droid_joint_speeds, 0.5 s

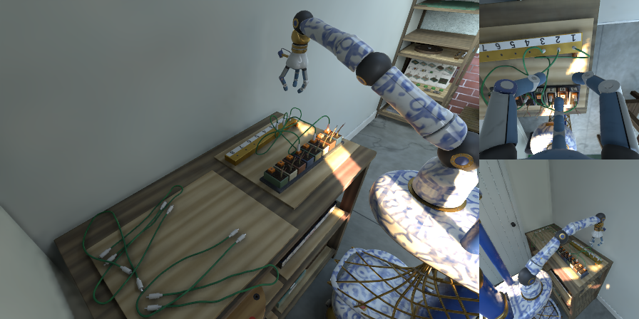R joints -9 56 -52 34 42 97 107, 672 -62 1082, 5 -1 -100, -57 -82 -2, 49, tips 0 -32 147, 28 16 147, -28 16 147. Torso joints 521. Base. Camera 100 843 1537, 55 -55 -63, -72 -69 -3

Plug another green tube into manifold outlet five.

[0.00, 0.00, 0.00, -0.01, 0.00, 0.00, 0.00, 0.65, 0.000, 0.000, 0.000, 0.000, 0.000, 0.000, 0.000, 0.000, 0.000, 0.000, 0.000, 0.028, 0.000]
